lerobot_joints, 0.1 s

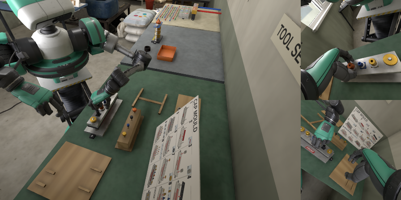R joints 133 66 -104 123 103 -61 14, 436 -133 235, 0 1 -100, 71 70 0, 39, tips 14 20 124, 24 74 125, 6 74 125, -10 40 66, -22 39 60. L joints 65 42 -54 109 104 -90 -59, 379 66 88, -2 -1 -100, 53 85 -2, 36, tips 14 -22 124, 24 -72 126, 6 -73 125, -10 -42 57, -22 -40 53. Torso joints 232. Base. Camera 968 -104 702, -56 46 -70, 60 80 4
{"right_j1.pos": 132.8, "right_j2.pos": 65.9, "right_j3.pos": -104.0, "right_j4.pos": 123.4, "right_j5.pos": 103.3, "right_j6.pos": -61.0, "right_j7.pos": 14.2, "right_grip.pos": 40, "right_thumb_x.pos": 14.3, "right_thumb_y.pos": 19.9, "right_thumb_z.pos": 124.1, "right_index_x.pos": 24.1, "right_index_y.pos": 73.5, "right_index_z.pos": 125.0, "right_middle_x.pos": 6.0, "right_middle_y.pos": 73.6, "right_middle_z.pos": 125.5, "right_ring_x.pos": -10.0, "right_ring_y.pos": 39.9, "right_ring_z.pos": 65.7, "right_little_x.pos": -21.5, "right_little_y.pos": 38.7, "right_little_z.pos": 59.9, "left_j1.pos": 64.8, "left_j2.pos": 41.6, "left_j3.pos": -54.3, "left_j4.pos": 109.5, "left_j5.pos": 104.4, "left_j6.pos": -90.5, "left_j7.pos": -58.8, "left_grip.pos": 37, "left_thumb_x.pos": 14.4, "left_thumb_y.pos": -21.7, "left_thumb_z.pos": 124.5, "left_index_x.pos": 24.0, "left_index_y.pos": -72.2, "left_index_z.pos": 125.6, "left_middle_x.pos": 6.3, "left_middle_y.pos": -72.7, "left_middle_z.pos": 125.4, "left_ring_x.pos": -10.0, "left_ring_y.pos": -42.4, "left_ring_z.pos": 57.2, "left_little_x.pos": -21.9, "left_little_y.pos": -40.1, "left_little_z.pos": 52.5, "t1.pos": 231.9, "forward.pos": 0.0, "left.pos": 0.0, "turn_left.pos": 0.0}

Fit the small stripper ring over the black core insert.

{"right_j1.pos": 132.8, "right_j2.pos": 65.9, "right_j3.pos": -104.0, "right_j4.pos": 123.4, "right_j5.pos": 103.4, "right_j6.pos": -61.0, "right_j7.pos": 14.2, "right_grip.pos": 40, "right_thumb_x.pos": 14.5, "right_thumb_y.pos": 19.9, "right_thumb_z.pos": 124.2, "right_index_x.pos": 23.7, "right_index_y.pos": 74.2, "right_index_z.pos": 125.0, "right_middle_x.pos": 6.0, "right_middle_y.pos": 73.7, "right_middle_z.pos": 125.4, "right_ring_x.pos": -10.0, "right_ring_y.pos": 39.9, "right_ring_z.pos": 65.6, "right_little_x.pos": -21.3, "right_little_y.pos": 38.6, "right_little_z.pos": 60.0, "left_j1.pos": 64.9, "left_j2.pos": 41.6, "left_j3.pos": -54.3, "left_j4.pos": 109.4, "left_j5.pos": 104.5, "left_j6.pos": -90.5, "left_j7.pos": -58.7, "left_grip.pos": 38, "left_thumb_x.pos": 14.5, "left_thumb_y.pos": -20.8, "left_thumb_z.pos": 124.5, "left_index_x.pos": 24.0, "left_index_y.pos": -72.7, "left_index_z.pos": 125.6, "left_middle_x.pos": 6.2, "left_middle_y.pos": -73.2, "left_middle_z.pos": 125.3, "left_ring_x.pos": -10.0, "left_ring_y.pos": -39.9, "left_ring_z.pos": 62.8, "left_little_x.pos": -21.4, "left_little_y.pos": -39.7, "left_little_z.pos": 57.0, "t1.pos": 231.9, "forward.pos": 0.0, "left.pos": 0.0, "turn_left.pos": 0.0}
